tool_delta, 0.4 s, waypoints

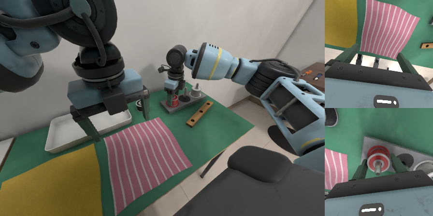R 55 338 440, -1 100 -1, 50 1 87, 64. L -95 206 169, 0 100 0, 85 0 52, 110. Base. Camera 1144, 0 67 74, 100 0 0

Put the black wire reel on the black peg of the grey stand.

R518486449500500498516 L500500500 B500500500
